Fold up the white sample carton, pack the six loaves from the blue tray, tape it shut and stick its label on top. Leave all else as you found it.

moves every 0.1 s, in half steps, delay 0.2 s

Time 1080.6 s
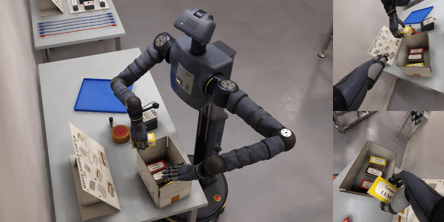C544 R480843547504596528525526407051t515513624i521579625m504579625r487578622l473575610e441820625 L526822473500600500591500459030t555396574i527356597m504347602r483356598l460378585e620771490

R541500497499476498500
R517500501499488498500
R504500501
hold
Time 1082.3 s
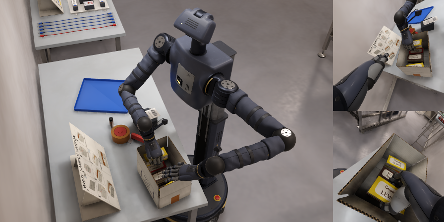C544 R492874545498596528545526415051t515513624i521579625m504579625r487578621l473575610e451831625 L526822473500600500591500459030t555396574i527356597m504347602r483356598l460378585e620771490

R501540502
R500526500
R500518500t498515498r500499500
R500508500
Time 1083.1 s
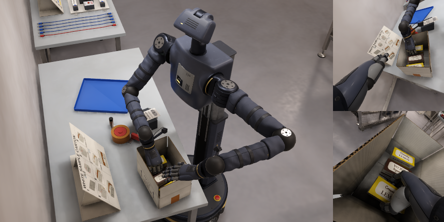C544 R492888545498596527545525414051t515513624i521579625m504579625r487578621l473575610e455834627 L526822473500600500591500459030t555396574i527356597m504347602r483356598l460378585e620771490

R500500500t500511499i500494499m501496499l499501500
Rt500504500i500498500m500499500r500499500l499500500
Rt500499500i500501500m500501500r500501500
Rt500498500i500502500m500502500r500502500l500502500
Rt500497500i500503500m500503500r500503500l500503500
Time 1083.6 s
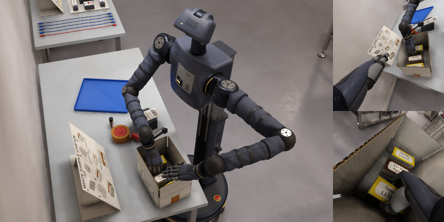C544 R492888545497596527545525414052t514512624i521579625m504579626r487578622l473576610e455834627 L526822473500600500591500459030t555396574i527356597m504347602r483356598l460378585e620771490

Rt500498500r500503500
Rm500502500
Rm500502500
R500498500
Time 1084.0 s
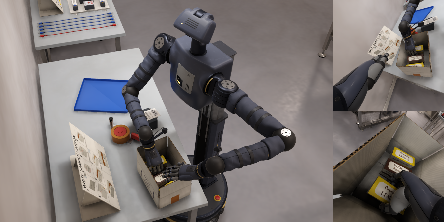C544 R492888545497596527545526415058t514509624i521582625m504581626r487581622l473578610e455834627 L526822473500600500591500459030t555396574i527356597m504347602r483356598l460378585e620771490

R500492500
R500482500
R500468500t500501500r500501500l500504500
R500452500l500505500
R500436500l500505500
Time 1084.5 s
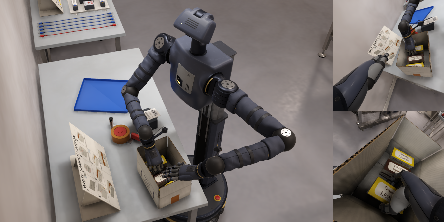C544 R492886545497596528545526415059t514509624i521582625m504583626r487582622l473579610e455834627 L526822473500600500591500459030t555396574i527356597m504347602r483356598l460378585e620771490

R500422500t501501500e476476485
R500406500l500502500
R500396500
R500394500t500501500
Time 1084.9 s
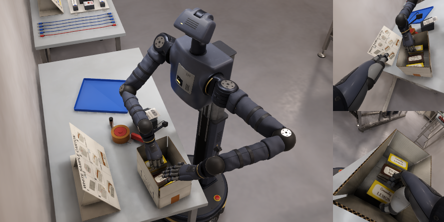C544 R492873545497596527545525415058t514509624i521582625m504583626r487583622l473584610e451830625 L526822473500600500591500459030t555396574i527356597m504347602r483356598l460378585e620771490

R501404502
R501426502
R500452500
R500476500
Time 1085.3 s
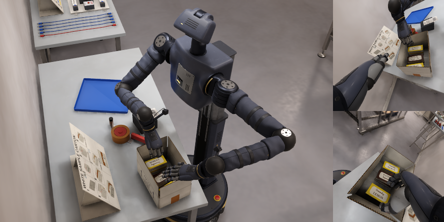C544 R492854545497596527545525414058t515510624i521582625m504583626r487583622l473586610e447824619 L526822473500600500591500459030t555396574i527356597m504347602r483356598l460378585e620771490

hold
R500500500
hold
R500498500
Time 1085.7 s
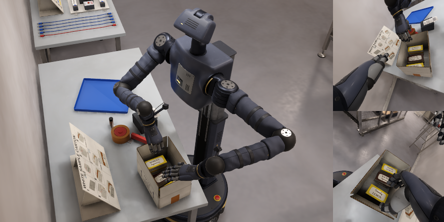C544 R492845545497596528545526415057t515510624i521582625m504583626r487583622l473586610e446821617 L526822473500600500591500459030t555396574i527356597m504347602r483356598l460378585e620771490

R500486500
R500470500
R500450500e485470482
R500436500e471450478
R500442500e474450479
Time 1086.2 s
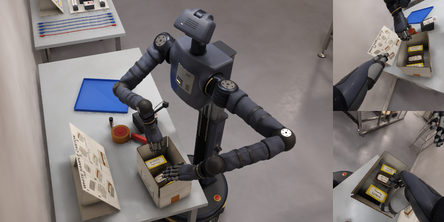C544 R492842545497596527545526415057t515510624i521582625m504583626r487583622l473586610e445820616 L526822473500600500591500459030t555396574i527356597m504347602r483356598l460378585e620771490

R500460500e479460488
R500478500e488476496
hold
hold
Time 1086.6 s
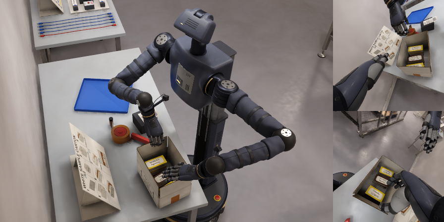C544 R492830545497596527545526415057t515510624i521582625m504583626r487583622l473586610e440811612 L526822473500600500591500459030t555396574i527356597m504347602r483356598l460378585e620771490

hold
B500500498
B500500493
B500500485
B500500477
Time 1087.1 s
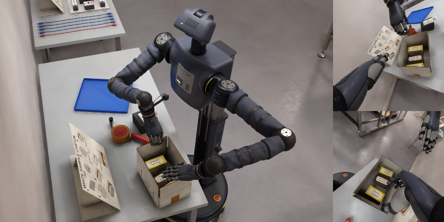C544 R492830545497596528545526415057t515510624i521582625m504583626r487583622l473586610e440809612 L526822473500600500591500459030t555396574i527356597m504347602r483356598l460378585e619771490

R499500503 B500500469
L496500501 B500500461
R499500503 B500500454
B500500448
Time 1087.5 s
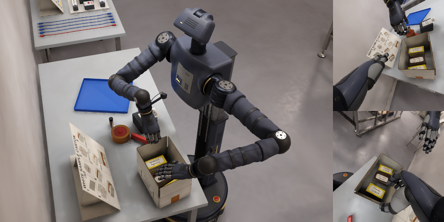C544 R488830549499596528540526412057t515510624i521582625m504583626r487583622l473586610e440809618 L518822475500600500588500453030t555396574i527356597m504347602r483356598l460378585e612771486

L499498503 B500500442
L499498503 B500500436
R499500503 B500500431
B500500426
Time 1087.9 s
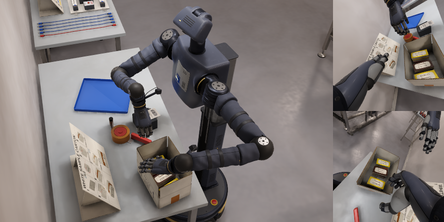C544 R480830559503596528526526407057t515510624i521582625m504583626r487583622l473586610e442809635 L497822482500600501580500441030t555396574i527356597m504347602r483356598l460378585e592771478

B500500423
B500500420
B500500417
L501500502 B500500415
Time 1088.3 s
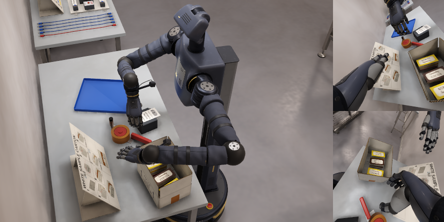C544 R471830573508596527508526404057t515510624i521582625m504583626r487583622l473586610e450809658 L474822494500600500568500427030t555396574i527356597m504347602r483356598l460378585e562771472

B500500415
B500500415
B500500415
B500500416
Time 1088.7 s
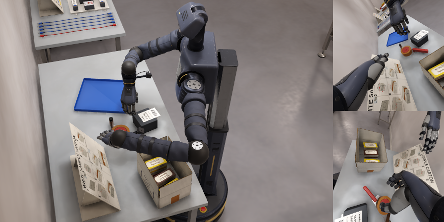C544 R463830596515596523482526405057t515510624i521582625m504583626r487583622l473586610e464809681 L444822519500600500545500411030t555396574i527356597m504347602r483356598l460378585e528771473

B500500419
B500500422
B500500425
B500500429
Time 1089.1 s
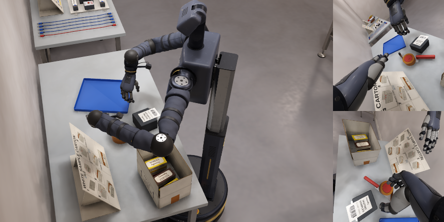C544 R462830618521596519459526413057t515510624i521582625m504583626r487583622l473586610e484809700 L425822548500600500522500402030t555396574i527356597m504347602r483356598l460378585e494771483

B500500435
B500500441
B500500447
B500500453
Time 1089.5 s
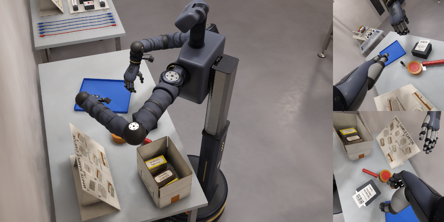C544 R465830635524596514443526422057t515510624i521582625m504583626r487583622l473586610e504809712 L415822573500600500503500400030t555396574i527356597m504347602r483356598l460378585e469771498

B500500460
R499500498 L499500498 B500500467
B500500475
L501500496 B500500483
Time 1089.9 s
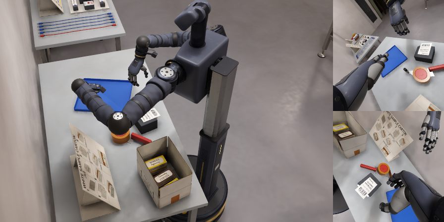C544 R470830647526596511432526431057t515510624i521582625m504583626r487583622l473586610e519809717 L411822594500600500488500401030t555396574i527356597m504347602r483356598l460378585e453771510

B500500491
B499500499
B496500508
B492500517
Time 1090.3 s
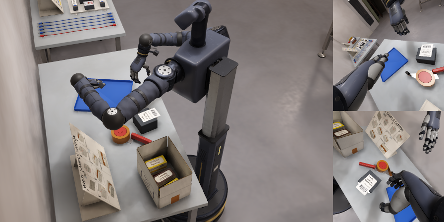C544 R472830653526596509427526436057t515510624i521582625m504583626r487583622l473586610e525809719 L410822603500600500481500402030t555396574i527356597m504347602r483356598l460378585e448771516

B489499526
R502498495 L504498494 B485499535
L502498495 B481499543
B478499549
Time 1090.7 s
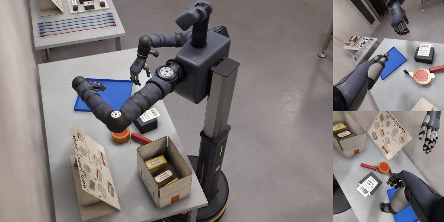C544 R473830648526596510430526433057t515510624i521582625m504583626r487583622l473586610e522809716 L413822595500600500485500401030t555396574i527356597m504347602r483356598l460378585e454771510

R501498497 L503498497 B475498556
B472498562
B469498567
B467498571
